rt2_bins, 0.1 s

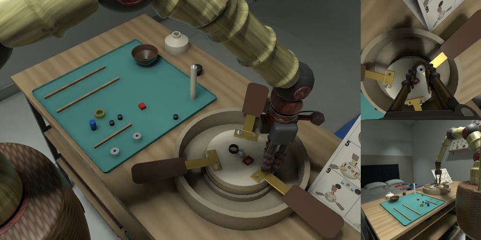R 647 -241 100, 1 0 -100, -59 -80 0, 23. Base. Camera 135 -542 868, 40 54 -74, 79 -61 -1

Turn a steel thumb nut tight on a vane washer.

0 128 128 128 128 128 124 255 128 128 128
